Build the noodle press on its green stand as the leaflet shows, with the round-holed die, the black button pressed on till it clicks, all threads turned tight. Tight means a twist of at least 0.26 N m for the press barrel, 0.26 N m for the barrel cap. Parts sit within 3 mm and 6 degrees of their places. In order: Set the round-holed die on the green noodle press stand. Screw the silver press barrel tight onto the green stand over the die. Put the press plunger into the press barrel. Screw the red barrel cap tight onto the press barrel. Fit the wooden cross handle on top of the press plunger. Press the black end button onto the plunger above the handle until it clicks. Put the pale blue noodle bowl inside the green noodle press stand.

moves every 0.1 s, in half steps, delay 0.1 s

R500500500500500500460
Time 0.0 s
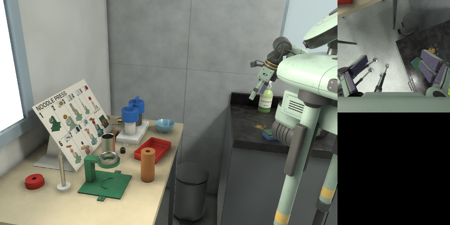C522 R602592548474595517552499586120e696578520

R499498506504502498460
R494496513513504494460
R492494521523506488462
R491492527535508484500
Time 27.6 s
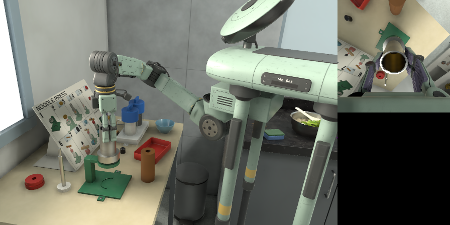C522 R450603460500600500529500404055e484568540

R499504502500624500500e518472501
R499504502502624501500e502498501
R499504502500622500500e497508501
R499504502500626500500e502500501
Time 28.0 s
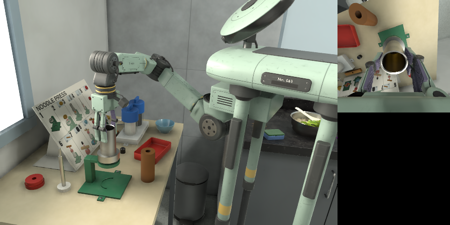C522 R450603460500600500444500417055e488562540

R498504503500626500500e500500500
R498504503501624498500e502498501
R500502504501626498500e504494500
R501502503501624498500e500500500
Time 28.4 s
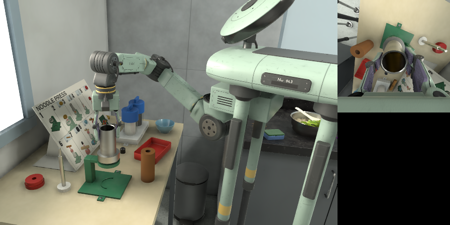C522 R450603460500600499400500493055e488562540

R501502503501624498500e496506500
R501502503501626498500e500500500
R501502503501624498500e500500500
R500502504501624498500e496506502
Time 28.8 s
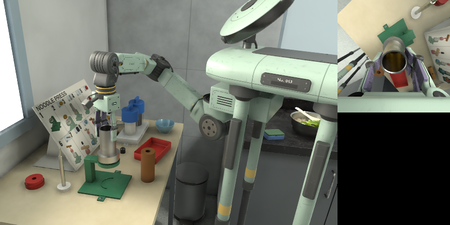C522 R450603460499600500432500573055e488562540

R501502503501626498500e497504501
R501502503500626500500e502500501
R501502503500624500500e499506502
R501502503500626500500e503498502
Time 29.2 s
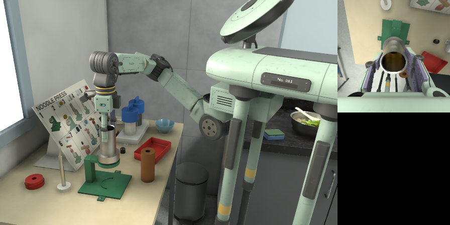C522 R450603460500600500514500599055e488562539

R501502503498624499500e503496502
R501502503498626499500e500504504
R501502503500618500500e503498502
R501502503500574500500
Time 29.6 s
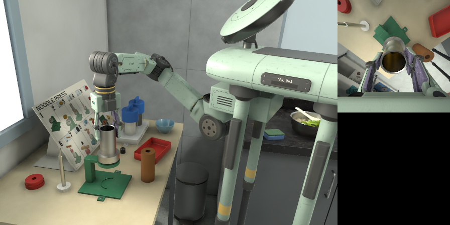C522 R450603460500600500587500550055e488562540

R501502503500530500500
hold
hold
R500498500500500500500
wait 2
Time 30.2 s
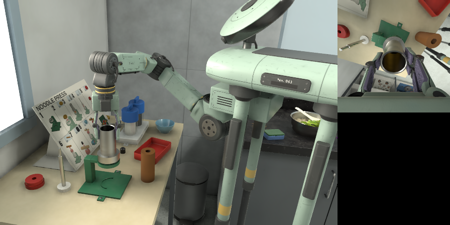C522 R450603460500600500598500520055e489561540

hold
R500500500500500500511
hold
hold
hold
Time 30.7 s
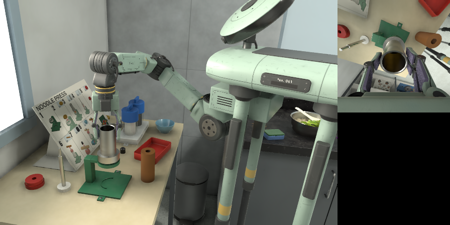C522 R450603460500600500598500520064e489561539

hold
hold
R500502500500482500500
R502504501500438500500
R502504501500398500500
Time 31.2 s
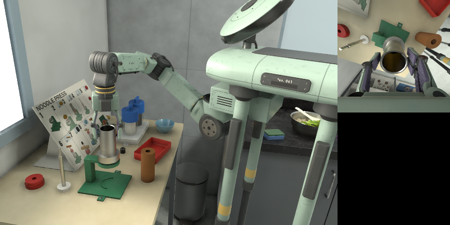C522 R450603460500600500597500524066e489561540

R500502500500380500500e467554496
R500500500502376501500e475538494
R500500500502378501500e488520497
R500500500500378500500e500500500
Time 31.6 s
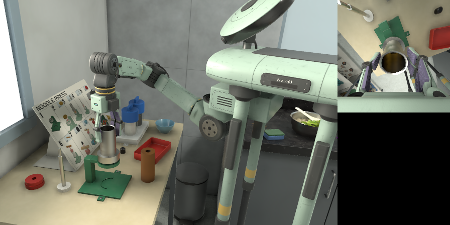C522 R450604460500600500550500587066e483571539

R500500500500378500500e498504499
R500500500500378500500e498502499
R500500500500376500500e503494502
R500500500500378500500e500500500
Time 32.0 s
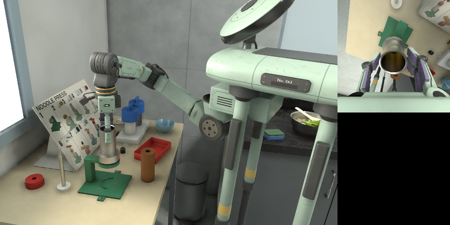C522 R450604460500600500463500593066e483572539

R500500500500374500500e500500500
R500500500500378500500e498504499
R500500500500378500500e500500500
R500500500500378500500e503494502
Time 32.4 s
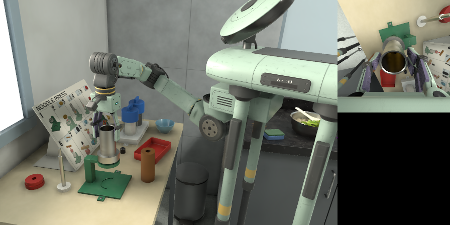C522 R450604460500600500404500530066e483571539

R500500500500376500500e500500500
R500500500500378500500e500500500
R500500500500378500500e500502500
R500500500500376500500e500500500
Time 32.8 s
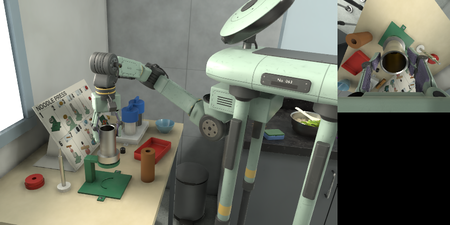C522 R450604460500600500416500445066e483571539

R500500500500378500500e502496501
R500500500500396500479
R500500500500442500500e497506501
hold
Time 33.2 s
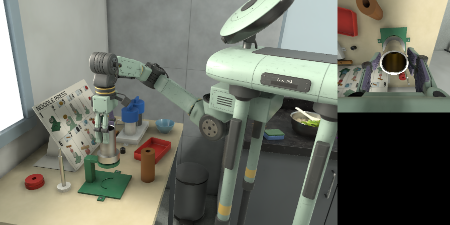C522 R450604460500600500478500402066e483572539

hold
hold
hold
hold
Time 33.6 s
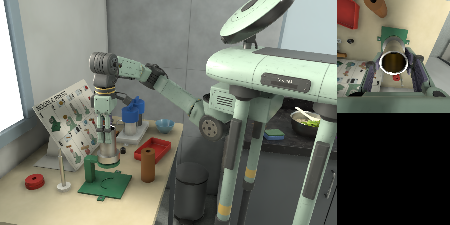C522 R450604460500600500495500400055e482572539

hold
R500500500500518500500
R500500500500564500500
R500500500500604500500
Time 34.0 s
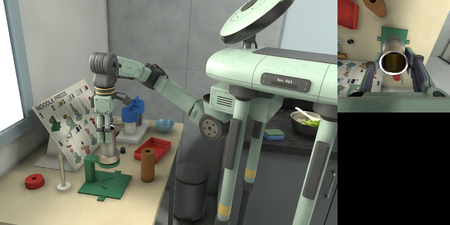C522 R450604460500600500490500401055e483571539

R499500502500620500500
R499500502500620500500e519470500
R499500502500622500500e505490499
R500500500500624500500e503496499
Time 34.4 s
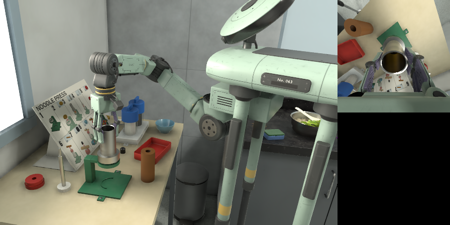C522 R450604460500600499421500438055e488563540

R500500500500622500500e498502499
R500500500500624500500e501496498
R499500502501624498500e503494499
R499500502501624498500e498500499
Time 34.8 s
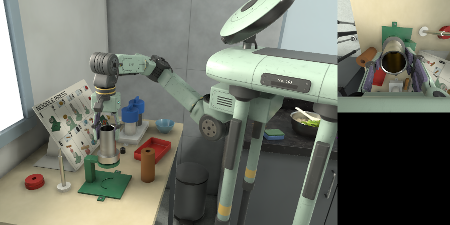C522 R450604460500600500403500523055e488563540

R499500502500624500500e496506500
R500500500500624500500e500500500
R500500500500624500500e498502499
R499500502500626500500e497506501
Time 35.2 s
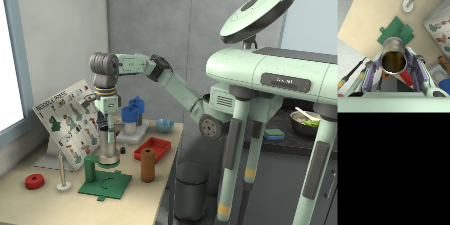C522 R450604460500600500446500584055e488563540

R499500502500626500500e499502502
R499500502500626500500e499502502
R499500502500622500500e502498501
R499500502500624500500e504494500
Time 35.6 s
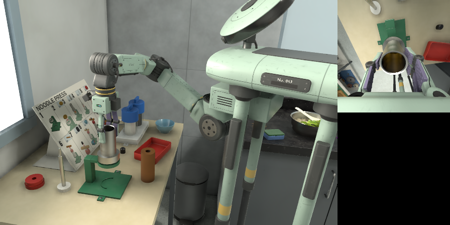C522 R450604460500600501543500590055e488563539

R499500502500624500500e502500501
R499500502500606500500e505496503
R499500502500558500500
hold
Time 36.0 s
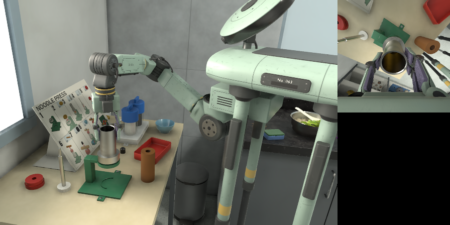C522 R450604460500600500596500527055e488562539

hold
R499500502500500500511
hold
hold
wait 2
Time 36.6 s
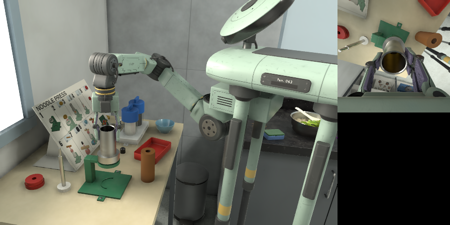C522 R450604460500600500598500519055e489561539

hold
hold
hold
R501500498500496500500
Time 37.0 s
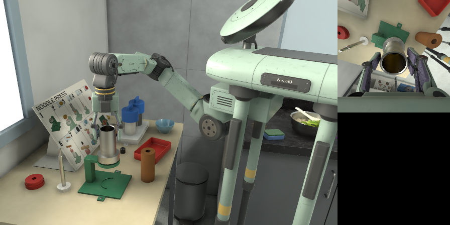C522 R450604460500600500598500519066e489561539

R503500499500458500500
R503500499500412500500
R500500500500386500500e469552500
R498500499500376500500
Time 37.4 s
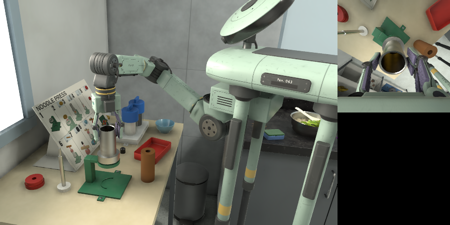C522 R450604460500600500582500557066e487565540

R498500499500378500500e485526498
R500500500500380500500e497506501
R502500501500378500500e500500500
R501500498500376500500e503494502
